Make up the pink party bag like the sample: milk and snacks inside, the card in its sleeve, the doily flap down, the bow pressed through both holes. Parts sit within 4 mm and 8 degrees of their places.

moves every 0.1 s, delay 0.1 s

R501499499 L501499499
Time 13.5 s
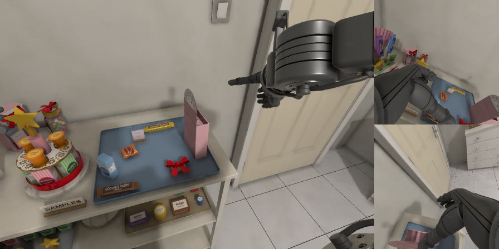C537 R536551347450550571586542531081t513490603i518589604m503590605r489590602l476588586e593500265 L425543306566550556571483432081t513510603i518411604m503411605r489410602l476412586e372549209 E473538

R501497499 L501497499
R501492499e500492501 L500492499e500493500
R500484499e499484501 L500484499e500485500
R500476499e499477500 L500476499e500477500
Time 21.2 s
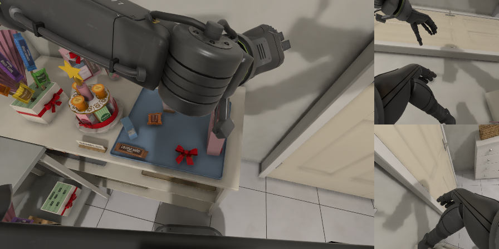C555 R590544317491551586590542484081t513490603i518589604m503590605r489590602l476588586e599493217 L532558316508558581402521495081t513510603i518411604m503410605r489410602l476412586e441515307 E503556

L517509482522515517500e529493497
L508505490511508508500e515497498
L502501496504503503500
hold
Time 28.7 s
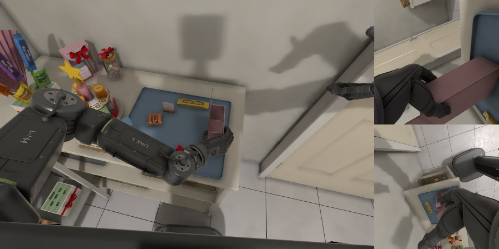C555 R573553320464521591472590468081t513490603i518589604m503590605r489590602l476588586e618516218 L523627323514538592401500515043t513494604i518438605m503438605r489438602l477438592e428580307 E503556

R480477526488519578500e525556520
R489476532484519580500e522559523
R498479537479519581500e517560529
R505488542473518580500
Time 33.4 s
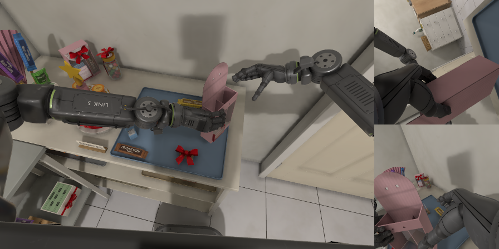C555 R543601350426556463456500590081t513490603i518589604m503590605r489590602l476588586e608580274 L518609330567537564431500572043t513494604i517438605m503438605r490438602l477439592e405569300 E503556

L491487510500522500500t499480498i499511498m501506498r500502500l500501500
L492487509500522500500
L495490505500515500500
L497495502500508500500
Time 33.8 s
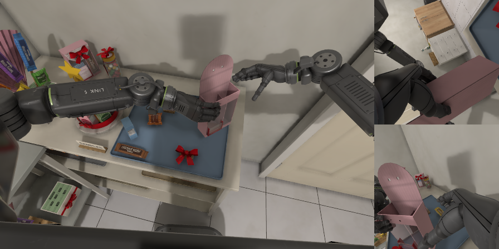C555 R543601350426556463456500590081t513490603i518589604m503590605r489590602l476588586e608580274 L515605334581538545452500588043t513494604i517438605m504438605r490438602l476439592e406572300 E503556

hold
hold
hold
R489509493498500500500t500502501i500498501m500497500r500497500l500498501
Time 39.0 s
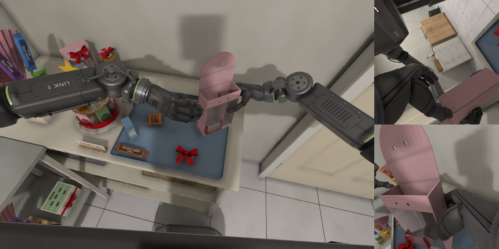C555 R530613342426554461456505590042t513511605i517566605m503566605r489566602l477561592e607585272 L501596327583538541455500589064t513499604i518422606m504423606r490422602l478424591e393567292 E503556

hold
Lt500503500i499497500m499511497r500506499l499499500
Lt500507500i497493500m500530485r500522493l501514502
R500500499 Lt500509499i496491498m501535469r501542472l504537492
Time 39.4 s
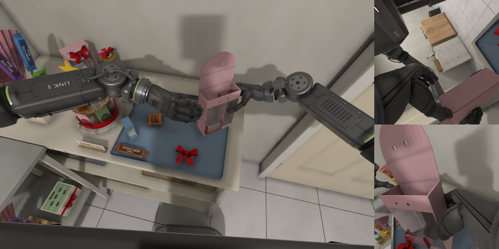C555 R530613342426554461456505590042t513511605i517566605m503566605r489566602l477561592e607585272 L501596327583538541455500589063t513501604i517420606m503431604r490427602l477424591e393567292 E503556

Lt500508499i496493498m502526462r502535459l506543470
Lr502518466l503525459
Lr501503484l500505471
Ll499498487
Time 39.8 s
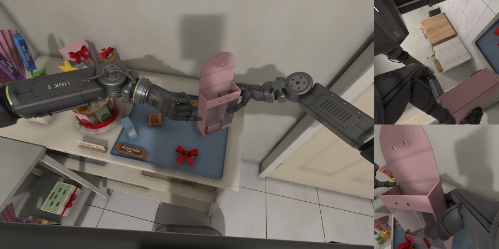C555 R530613342426554461456505590042t513511605i517566605m503566605r489566602l477561592e607585272 L501596327583538541455500589060t513510603i513412604m505463564r492467560l482469557e393567292 E503556

Rt499530492l501500500 Lm500500499r500499496l500499496
R502501499500503500500 L497501499503502501500t500491501i500505501
R505504498500509500500 L492503501509506503500i500511501
R509507498500514499500 L488505502514510505500t500492501i500511501r500500499
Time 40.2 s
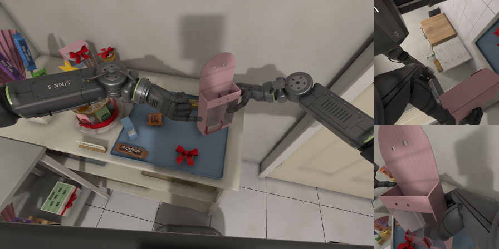C555 R530613342425554462458505591042t512511604i517566605m503566605r489566602l477561592e608585271 L500597327583538541457498590053t513505604i513415605m505464563r492466556l482467550e393566292 E503556

R511509497500517499500 L486506503517513507500t500495500i500503499
R511509497501517499500 L486507503517513508500t500498500i500499500
R511509497501517500500 L486507503517513508500t500492501i500505501m500500499r500500499l500500499
R511510497500517500500 L486507503517513507500t500499500i500501500m500500499r500501500l501500500
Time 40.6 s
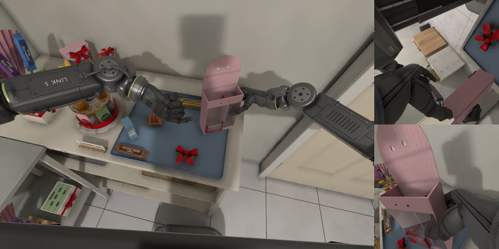C555 R534617342420555478477505597043t511511604i517566605m503566605r489566602l477561592e613583264 L496599328586537536471477593044t513499604i513421605m505464562r492466555l482467550e393564292 E503556

R511509497500518500500 L486506503518513507500t500494500i500507500r500500499l500500499
R510510497500518500500 L486506503518513507500t500489500i501512500m500500498r500500498l500500498
R510509497500518500500 L486506503517513508500t500502500i500498500m500500501r500500501l500500501
R509509496500517500500t502531492r500496500 L486506503517513508500r500500501l500500501
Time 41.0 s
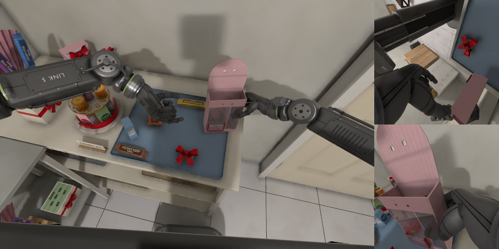C555 R538620342417555496498505600042t511511604i517566605m503566605r489566602l477561592e616580260 L491601330588537530488456589030t513490605i513432606m505463561r492466554l482467549e393563293 E503556

R509508496500517500500 L486506504516514508500
R509508496501517500500 L486507503516514507500
R509508497501517500500 L486507503516514507500
R509507498501515499500 L486506503516514508500
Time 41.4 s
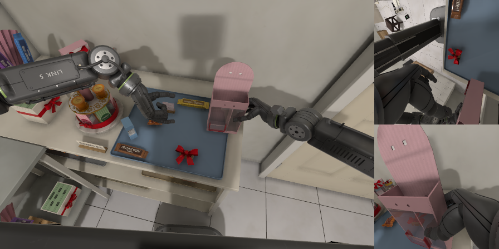C555 R541624342418556512518505598042t512511604i517566605m503566605r489566602l477561592e616586253 L486604331589539523507439579041t513497605i513424606m505464563r492466555l482467550e393561293 E503556

L485505504515515508500
L485506504515515508500
R500500500500501500500 L486507504515515508500
L486506503515515508500
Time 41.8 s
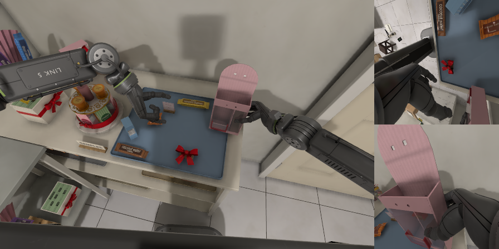C555 R543625342420556521528504596042t512511604i517566605m503566605r489566602l477561592e615590250 L481606332589544514526427563042t513498605i513423606m505464563r492466555l482467550e393559293 E503556

L486506503514516509500
L486506503514516509500
L487506503514516509500
L487506503513516509500e501492502
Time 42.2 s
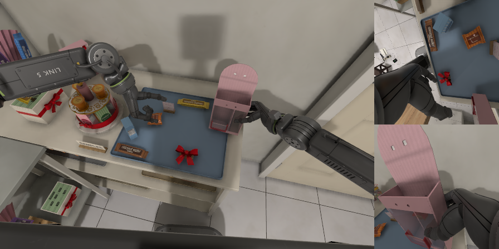C555 R543625342420556521529504596042t512511604i517566605m503566605r489566602l477561592e615590250 L476609334586551506544421543042t513498605i513423606m505463563r492466555l482467550e393558293 E503556

L487505503513516509500e502487503
L486506503513516509500e503483504
L486505503513516510500e502480504
L486506503512517510500e503483503
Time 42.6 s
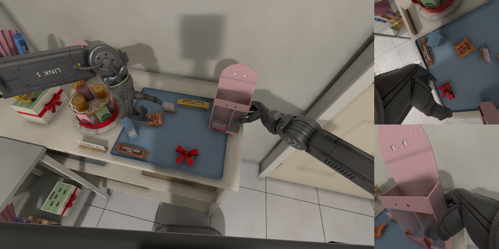C555 R543625342420556521528504596042t512511604i517566605m503566605r489566602l477561592e615590250 L472612335580559498558421521042t513498605i513423606m505463563r492466555l482467550e393553294 E503556

L486505503512517510500e502490502
L487506503511517510500e501492501
L487506503511516511500e504490503
Re501498502 L487506504511517511500e504488503
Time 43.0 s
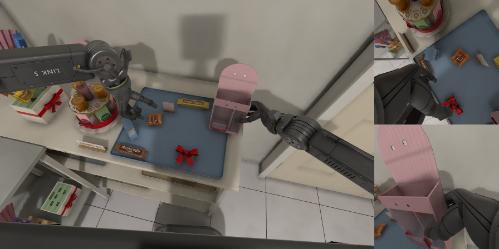C555 R543625342420556521529504596042t512511604i517566605m503566605r489566602l477561592e615590250 L466614336572569491569428497042t513498605i513423606m505463563r492466555l482467550e393549294 E503556

L486506503511517511500
Rt503531492l500499500 L486505503510517511500
L487506502510516512500
L487506503510516512500
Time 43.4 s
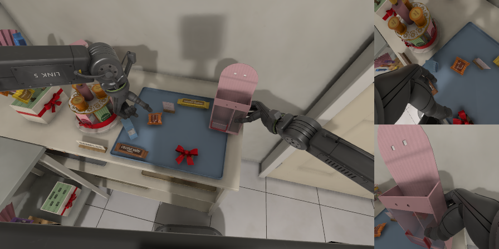C555 R543625342420556521528504596042t512511604i517566605m503566605r489566602l476561592e615589250 L461616337560579487575439473042t513498605i513423606m505463563r492466555l482467550e394546294 E503556

L487506503510516513500
L487506503510517513500
L487506502509516513500
L487506502509516513500
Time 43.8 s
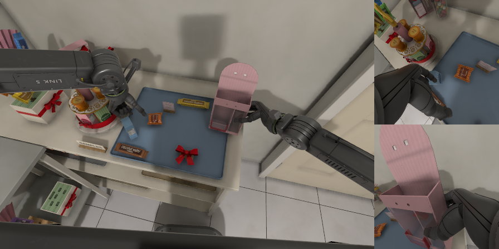C555 R543625342420556521529504596042t513511605i517566605m503566605r489566602l476560592e615589250 L456619339544589487575455452042t513498605i513423606m505463563r492466555l482467550e394545294 E503556

L487506502508516513500
L487506502508516514500
L487507502508516514500
L487507502509516514500e504496503
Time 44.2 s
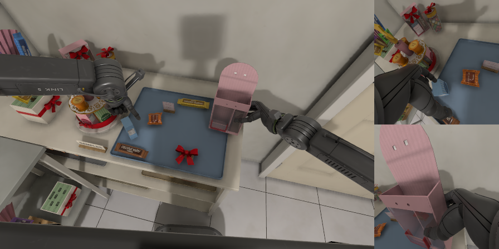C555 R543625342420556521529504596042t513511605i517566605m503566605r489566602l476560592e615589250 L451622340527596489570473434042t513498605i513423606m505463563r492466555l482467550e394545295 E503556

L488507502509516514500e502497502
L488506501508516514500
L487507501508516515500
L489506501507513512500
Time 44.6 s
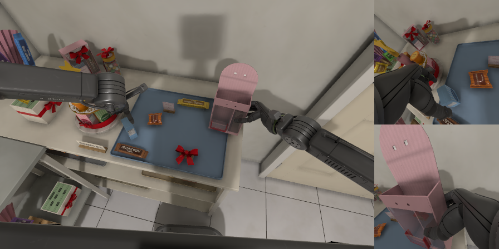C555 R543625342420556521528504596042t513511605i517566605m503566605r489566602l476560592e615589250 L446624341509600495558491419042t513498605i513423606m505463563r492466555l482467550e395545295 E503556

Rt501531492i501482496m501490498l501501500
hold
hold
hold
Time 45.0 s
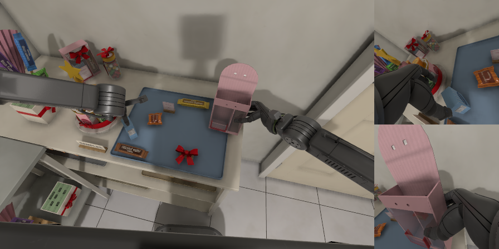C555 R543625342420556521529504596042t513511605i518566605m504566605r489566602l477561592e615589250 L444626342500600500551500414042t513498605i513423606m505463563r492466555l482467550e395545295 E503556

L499514499t500499500i500501500
L499527500
R500500499 L500532500t500494500i500506500m500500498r500500499l501500499
L500527500500501500500t499500500i500499500m500500499r500500501l501500500
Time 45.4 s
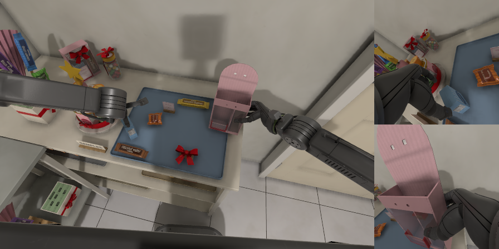C555 R543625342420556521529504596042t513511604i518566605m504566606r489566602l477561592e615589250 L444631342500600500551500414040t513497605i513424606m505463563r492466555l482467550e396549297 E503556

L500516499t500497500i500503500r499500500
Lt500501500i500499500m500500501r500500501
Lt500497500i500503500r500500499
Lt500500499i500500499r501500500
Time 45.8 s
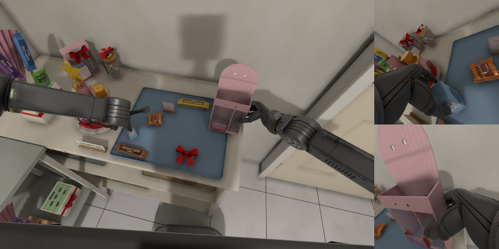C555 R543625342420556521529504596042t513511604i518566605m504566606r489566602l477561592e615589250 L444637342500600500551500414037t513495605i513427606m505464562r492466556l482467550e397551297 E503556

Lt500497500i500503500r500500501
Lt500496500i500504500r500500501
Lt500495500i500505500
Li500504500
Lt500501500i500505500
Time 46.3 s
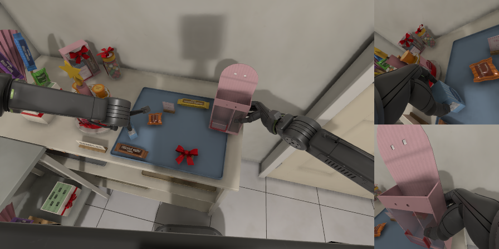C555 R543625342420556521529504596042t513511604i518566605m504566606r489566602l477561592e615589250 L444637342500600500551500414030t513490605i513432605m505463562r492466556l483467550e397551297 E503556

Li500505500
Li500505500
Lt500495500r500500499
Rr501495499l501500500 Lt500489499i501507499m500500498r500500498l500500498
